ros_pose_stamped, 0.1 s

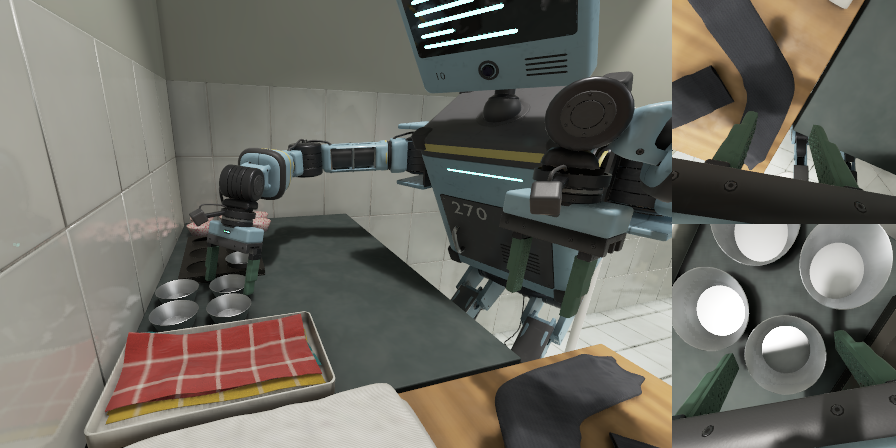R 657 -246 33, 24 10 -96, 42 -91 1, 101. L 421 237 163, 0 0 -100, -10 -100 0, 55. Base. Camera 836 367 357, -57 -77 -30, -81 59 3
right_pose: {position: {x: 0.6570, y: -0.2463, z: 0.0328}, orientation: {x: -0.968, y: -0.213, z: -0.130, w: 0.025}}
right_gripper: {position: 0.1010}
left_pose: {position: {x: 0.4208, y: 0.2369, z: 0.1625}, orientation: {x: -0.999, y: 0.049, z: -0.002, w: 0.001}}
left_gripper: {position: 0.0547}
base: {forward: 0.0000, left: 0.0000, turn_left: 0.000}

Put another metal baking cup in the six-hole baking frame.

right_pose: {position: {x: 0.6570, y: -0.2463, z: 0.0328}, orientation: {x: -0.968, y: -0.214, z: -0.130, w: 0.025}}
right_gripper: {position: 0.0970}
